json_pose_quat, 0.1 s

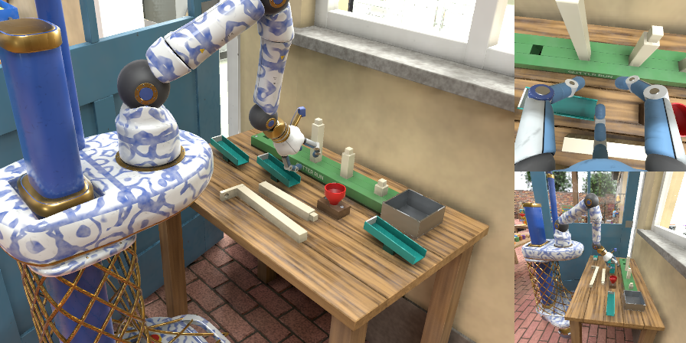R 537 -36 111, 71 7 -70, -25 -91 -34, 52, tips 0 -34 147, 29 17 147, -29 17 147. Base. Camera -445 -968 800, 57 66 -48, 76 -65 1
{"arm": {"position": [0.537, -0.036, 0.111], "rotation": [0.114, -0.905, 0.184, -0.367], "gripper": 0.052, "thumb": [0.000, -0.034, 0.147], "index": [0.029, 0.017, 0.147], "middle": [-0.029, 0.017, 0.147]}, "base": [0.000, 0.000, 0.000]}

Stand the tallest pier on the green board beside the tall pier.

{"arm": {"position": [0.513, -0.047, 0.107], "rotation": [0.132, -0.903, 0.315, -0.261], "gripper": 0.053, "thumb": [0.000, -0.035, 0.147], "index": [0.030, 0.017, 0.147], "middle": [-0.030, 0.017, 0.147]}}
